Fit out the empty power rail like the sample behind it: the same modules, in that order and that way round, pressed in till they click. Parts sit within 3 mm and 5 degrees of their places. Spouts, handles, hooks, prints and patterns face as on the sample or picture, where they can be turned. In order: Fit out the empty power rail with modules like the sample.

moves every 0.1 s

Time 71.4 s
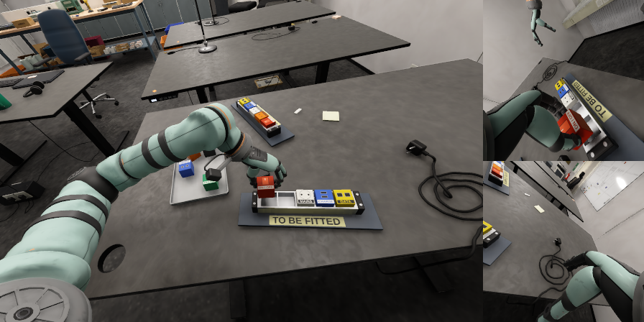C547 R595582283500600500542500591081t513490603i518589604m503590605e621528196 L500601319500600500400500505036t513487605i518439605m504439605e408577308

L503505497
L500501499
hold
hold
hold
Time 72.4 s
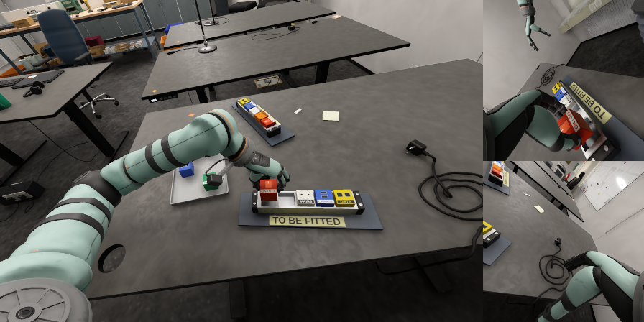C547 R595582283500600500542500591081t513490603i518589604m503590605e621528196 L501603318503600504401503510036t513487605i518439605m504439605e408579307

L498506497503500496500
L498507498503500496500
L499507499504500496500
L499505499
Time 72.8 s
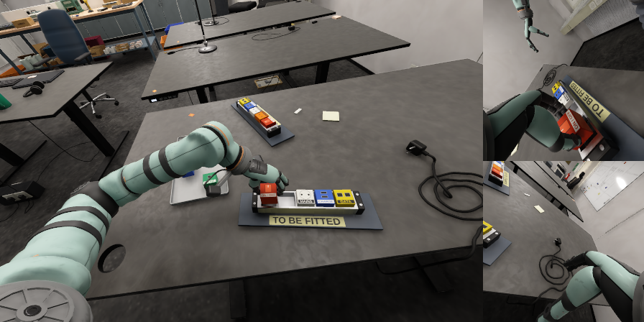C547 R595582283500600500542500591081t513490603i518589604m503590605e621528196 L501607318509599509401508510036t513487605i518439605m504439605e406584303

L499503498501500499500
L497501497
L496500496
L497500497499500502500
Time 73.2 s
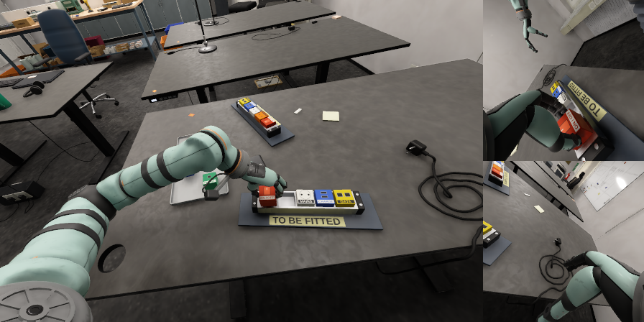C547 R595582283500600500542500591081t513490603i518589604m503590605e621528196 L500608317509599509401508510036t513487605i518439605m504439605e404585302

L500501500497500503500
L501503501496500504500
L501503501496500505500
L502503502497500505500
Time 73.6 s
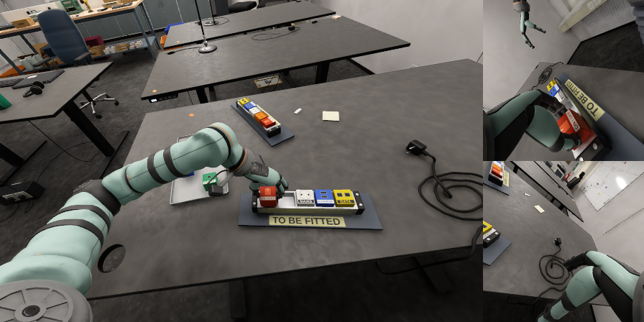C547 R595582283500600500542500591081t513490603i518589604m503590605e621528196 L501610318503600504400502510036t513487605i518439605m504439605e407584304

L502502501497500504500
L501501500
L500501500
hold
L499501500
hold
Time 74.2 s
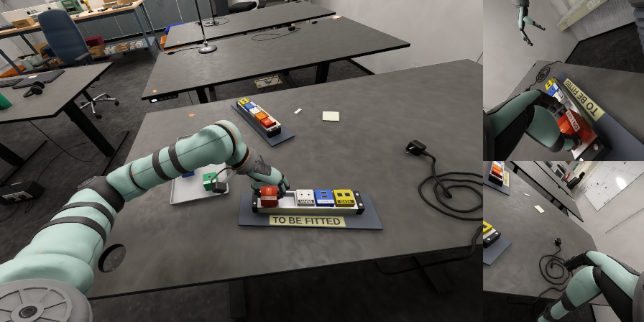C547 R595582283500600500542500591081t513490603i518589604m503590605e621528197 L501610318500600502400500510036t513488605i518440605m504439605e409583306

L499505501e503508497
L499509501
L500510501
L500509501
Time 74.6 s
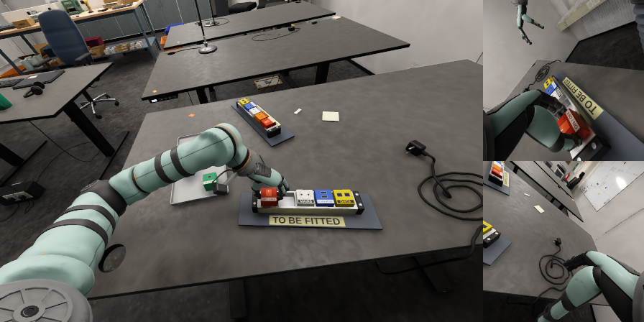C547 R595583283500600500542500591081t513490603i518589604m503590605e621528197 L501612319500600502400500510036t514488605i518440605m504440605e410585305

L499511501
L499512502m499510497
L499513503
L499512503
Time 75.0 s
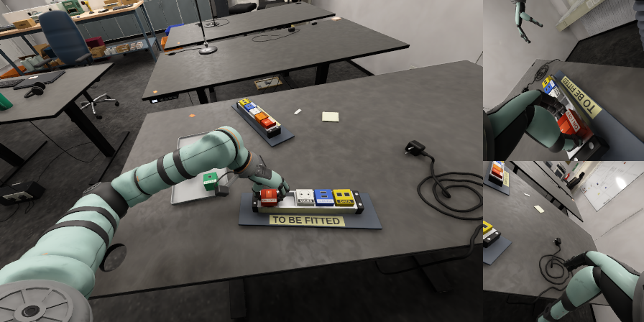C547 R595583284500600500542500591081t513490603i518589604m503590605e621529198 L502614319501600501400500510036t514489604i518441605m503441604e410587305

L499509502
hold
hold
hold
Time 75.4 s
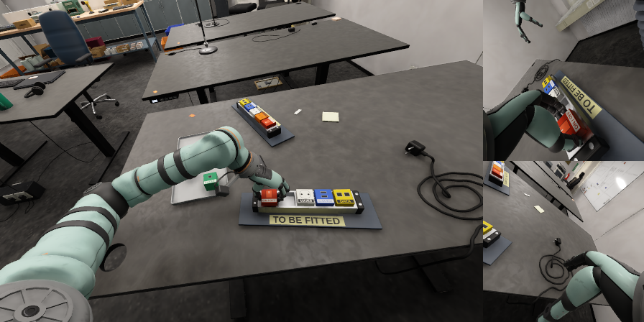C547 R595583284500600500542500591081t513490603i518589604m503590605e621529198 L502615320500600502400500510036t514489604i518441605m503441604e410587305

L498503501
L498497499
L498496499
L498495499
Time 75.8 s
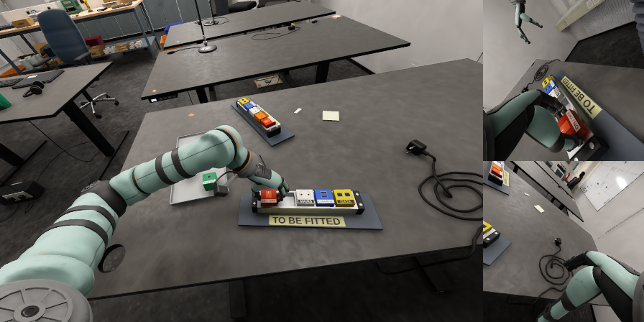C547 R595582283500600500542501591081t513490603i518589604m503590605e621528196 L501613318500600501400500510036t514488604i518440605m503440605e409585304

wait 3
L499496499
Lt501476495i500516496m501509498
L499498499t500492499i500506499m500503499
L499500499t500501500i500499500m500499500
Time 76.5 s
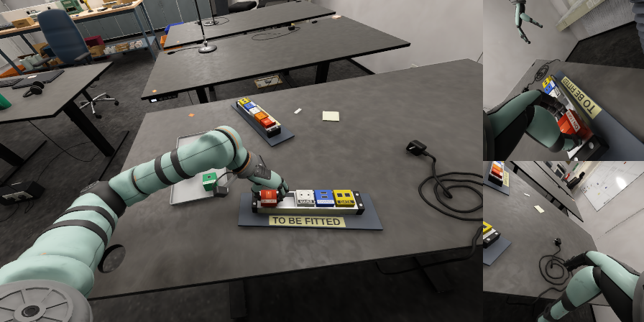C547 R595582283500600500542500591081t513490603i518589604m503590605e621528196 L501614318500600502400500510037t514488605i518439606m503439605e409585304

Lt500501500
L499499499t500502500i500498500m500498500
L499498499t500502500i500498500m500498500
L499497499t500505500i500494500m500494500
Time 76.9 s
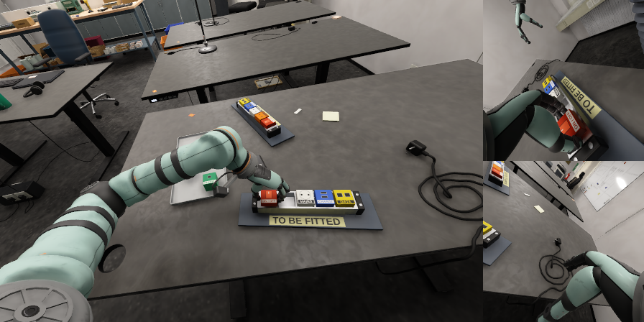C547 R595582283500600500542500591081t513490603i518589604m503590605e621528196 L501613318500600502400500510042t513491605i518436606m503436605e409585304

Lt500508500i500489500m500489500
L500496500i500488500m500489500
L500489500t500504500
L498481500500498500500
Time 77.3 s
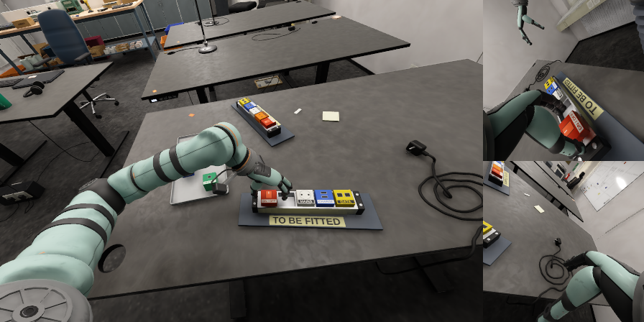C547 R595582283500600500542500591081t513490603i518589604m503590605e621528196 L501610318500600502400500509061t513498605i518424606m503425606e409584305

L492476505500488500500i500499500
L485473512500478500500
L479479518500474499500t499499500e481484496
L474486522500473499500e479487492
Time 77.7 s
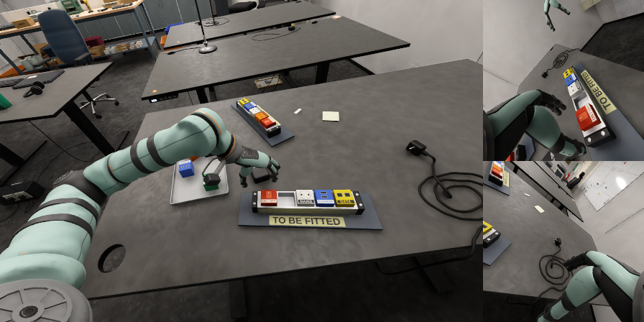C547 R595582283500600500542500591081t513490603i518589604m503590605e621528196 L494601324500600502403501477061t513498605i518424606m503425605e403576305

L472492523500472500500e480487491
L472495524500472500500
L472497524500473500500
L472498524500473500500
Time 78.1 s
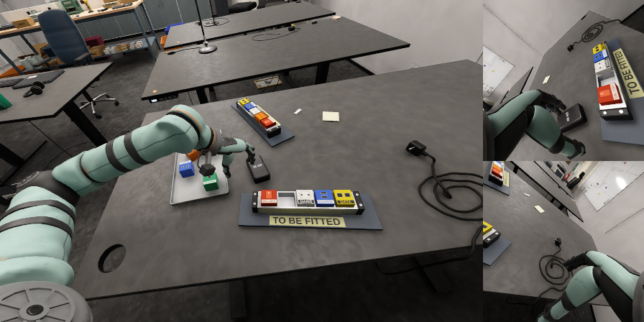C547 R595583283500600500542500591081t513490603i518589604m503590605e621528196 L481599336500600501421501438061t512497605i518424606m503425605e394570301

L471498524500473500500
L471498524500472500500
L472498524500472500500
L472499524500473500500
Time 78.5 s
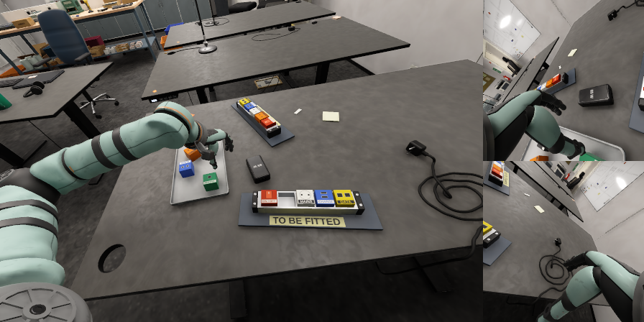C547 R595583283500600500542500591081t513490603i518589604m503590605e621528196 L469599347501600500454500411061t512497605i518424606m503425605e389564298

L472499524500473500500
L471499525501472501500e502500502
L472499524500472501500
L472499524500473500500
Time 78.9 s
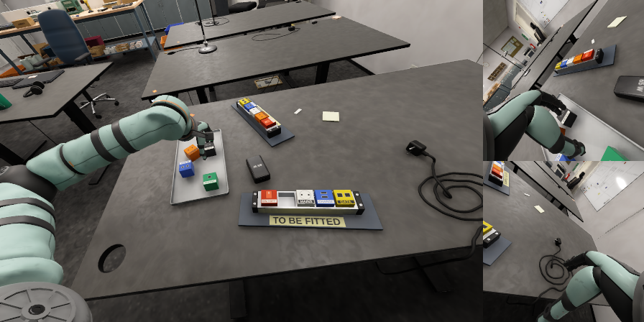C547 R595583283500600500542500591081t513490603i518589604m503590605e621528196 L456599358501600500495500400061t512497605i518424606m503425605e389562298

L472500524500473500500
L472501524500473501500
L473503523500473501500
L474506522500472501500
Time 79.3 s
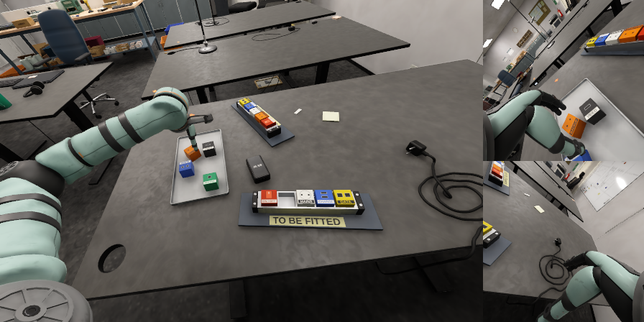C547 R595583283500600500542500591081t513490603i518589604m503590605e621528196 L444601369501600500536500407061t512497605i518424606m503425605e391562300

L475512521501473501500
L479516518501475501500
L487517511500480500500
L494515505500486500500
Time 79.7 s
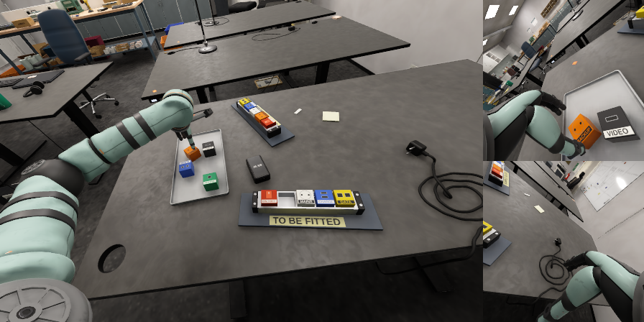C547 R595583283500600500542500591081t513490603i518589604m503590605e621528196 L436608376500600500565500424061t512497605i518424606m503425605e397566304

L499507501500493501500
hold
L500499498
hold
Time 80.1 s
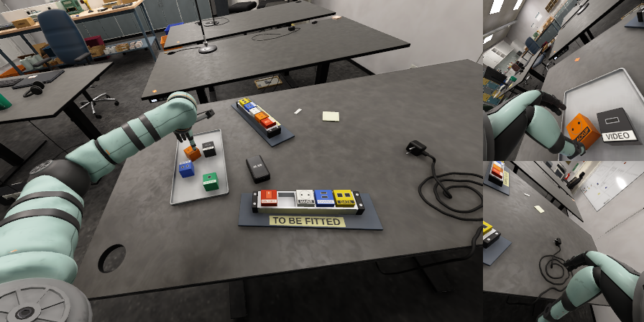C547 R595582283500600500542500591081t513490603i518589604m503590605e621528196 L436610376500600500568500427061t512497605i518424606m503425605e399567305

hold
hold
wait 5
L500506500t500496500i500502500m500505500
L501513501
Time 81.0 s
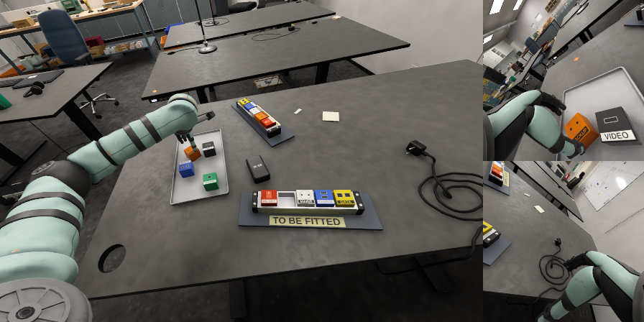C547 R595583283500600500542500591081t513490603i518589604m503590605e621528196 L436612376499600500568500427058t512496605i518424606m503427606e399568305

L501514500t500496500i500502500m500505500
L500512499t500496500i500502500m500505500
L499508498t500496500i500503500m500505500
L500504499t500496500m500505500
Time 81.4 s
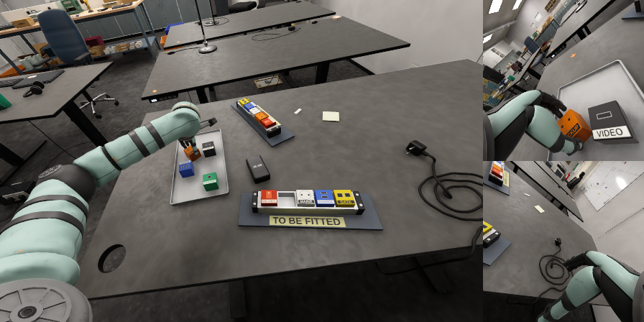C547 R595583283500600500542500591081t513490603i518589604m503590605e621528196 L436617376500600500568500427049t513491605i518427606m503433606e399571304

L500501499t500496500i500502500m500506500
Lt500496500i500503500m500506500
Lt500496500m500506500
Lt500501500i500503500m500501500
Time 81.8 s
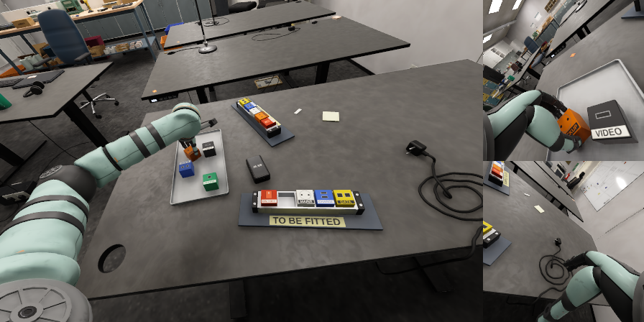C547 R595583283500600500542500591081t513490603i518589604m503590605e621528196 L436618376500600500568500427043t513489605i518430606m503438606e400571304

Li500503500
Li500504500
Li500505500
Li500506500
Li500506500
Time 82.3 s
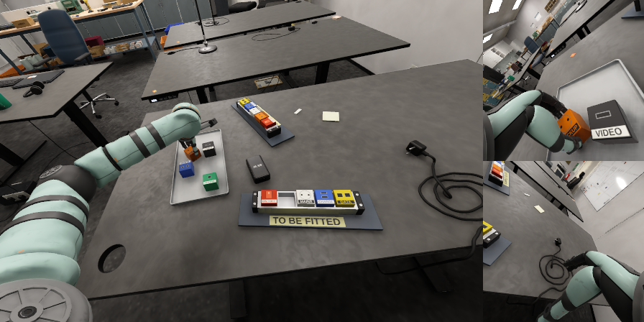C547 R595583283500600500542500591081t513490603i518589604m503590605e621528196 L436618376500600500568500427042t513490605i518436606m503437606e400571304

Li500507500
hold
Lt501488499i500508498m500505499
Lt502475496i500513496m501509498
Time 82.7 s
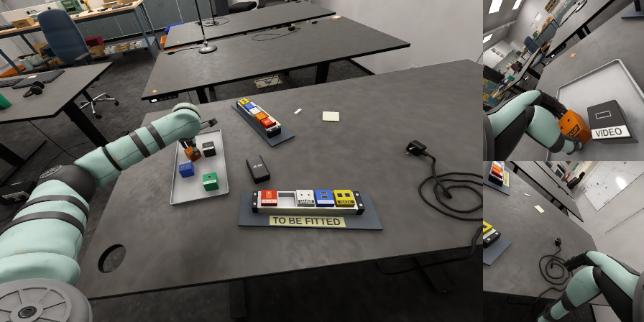C547 R595583283500600500542500591081t513490603i518589604m503590605e621528196 L436618376500600500568500427039t512491605i518440606m503438606e400571304

Lt503467491i499518493m501511496
Lt503469492
Lt502468491i499521493m500511496
hold
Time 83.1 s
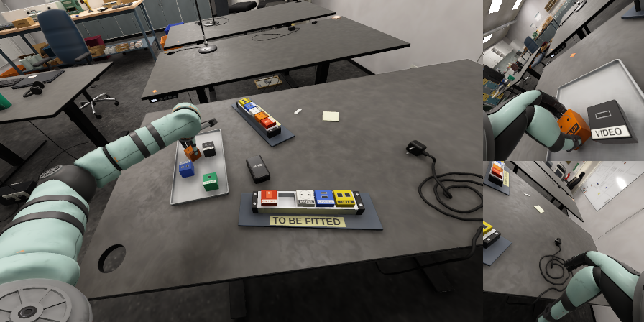C547 R595583283500600500542500591081t513490603i518589604m503590605e621528196 L436618376500600500568500427036t513488605i517440605m504440605e400571304

L500497499
L500492499
L500487499
L500480499
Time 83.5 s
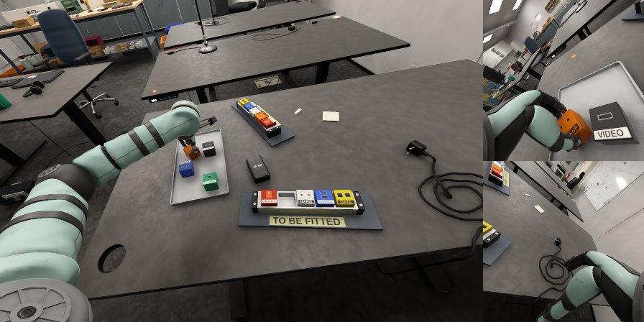C547 R595583283500600500542500591081t513490603i518589604m503590605e621528196 L436615376500600500568500427036t513488605i518440605m503440605e399570305

L501473498
L509466492500504499500
L518462484500509499500
L528469477500512500500
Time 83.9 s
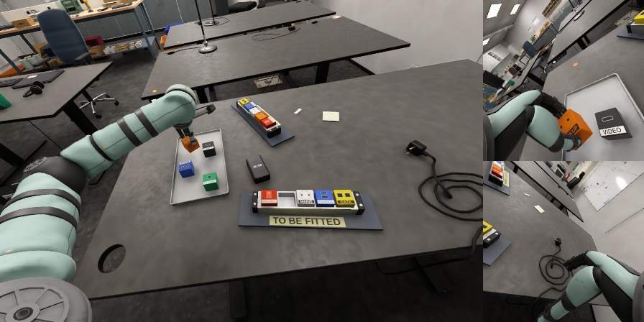C547 R595583283500600500542500591081t513490603i518589604m503590605e621528196 L440602373500600500563500422036t513488605i518440605m503440605e398564305

L536480471500513500500
L541488468500512500500
L542494467499512500500
L542497467499512500500
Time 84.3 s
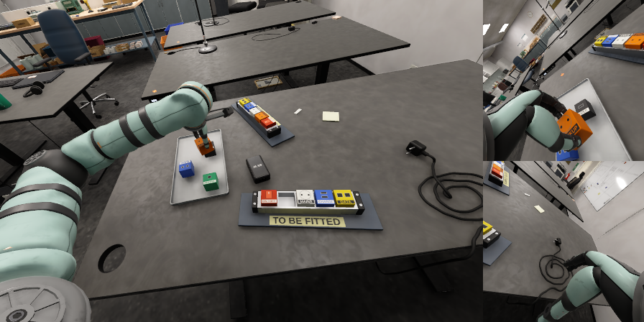C547 R595583283500600500542500591081t513490603i518589604m503590605e621528196 L457597360500600500547500412036t513488605i518440605m503440605e400562307

L542498467499512500500
L542498467499513499500
L542498466500513499500e525508511
L542498466500512500500e528507512
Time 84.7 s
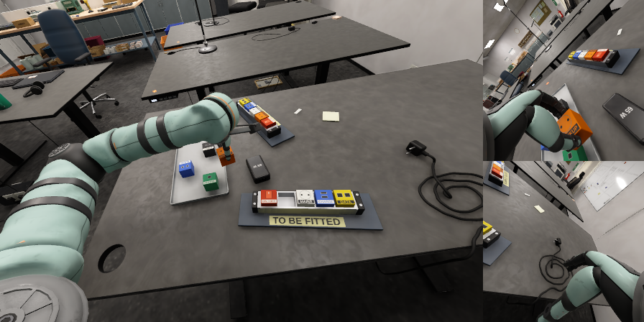C547 R595583283500600500542500591081t513490603i518589604m503590605e621528196 L475596346500600501530501405036t513488605i518440605m503440605e409564312

L542498467499512500500e530498513
L541498467499512499500e531491513
L541499467499512499500e533488512
L541501467500512500500e537494510
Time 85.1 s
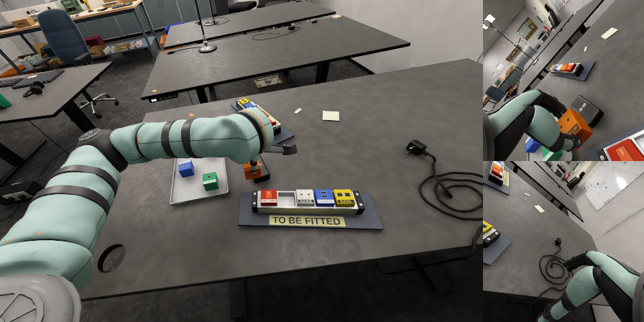C547 R595582283500600500542500591081t513490603i518589604m503590605e621528196 L494596332500600500512500401036t513488605i518440605m503440605e422560317

L540502468500512500500e537497508
L534506472499511499500e533499505
L528509477499509499500
L518510485500507499500
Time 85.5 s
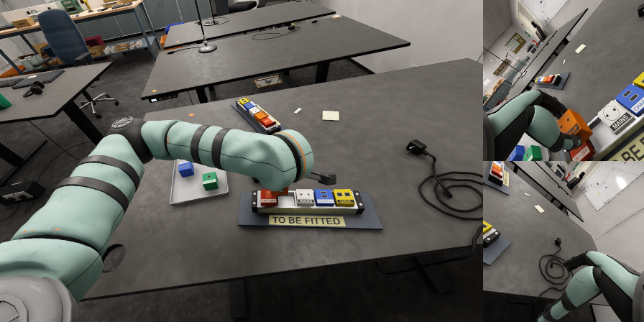C547 R595582283500600500542500591081t513490603i518589604m503590605e621528196 L509600320500600500496500400036t513488605i518440605m503440605e437559320

L508510492500505500500
L502506496
hold
L499498499500500499500
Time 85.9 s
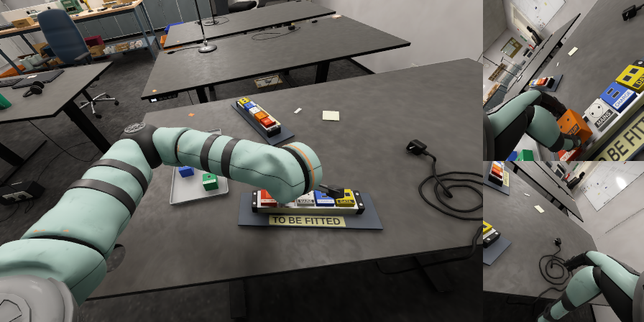C547 R595582283500600500542500591081t513490603i518589604m503590605e621528196 L512603318499600500491500400036t513488605i518440605m503440605e439562319

hold
L499498499
hold
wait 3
L501499500501500502500
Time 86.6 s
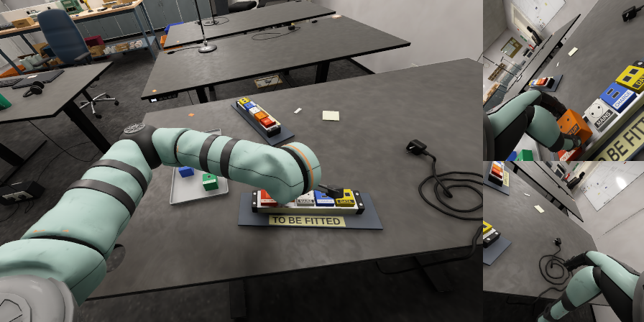C547 R595582283500600500542500591081t513490603i518589604m503590605e621528196 L512603318500600500491500400036t513488605i518440605m503440605e439562319

L503500501502500504500
L502502500502500504500
L501505498503500504500
L500506498505500504500
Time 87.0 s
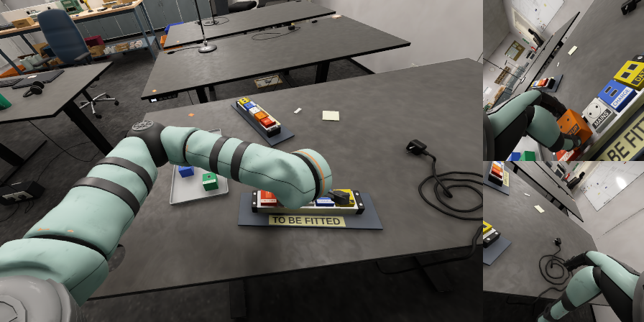C547 R595582283500600500542500591081t513490603i518589604m503590605e621528196 L513605318493600505491504400036t513488605i518440605m503440605e443561320

L500506498505500503500e508499499
L499505499503500502500e505497500
L499503499e503497500
L501501497
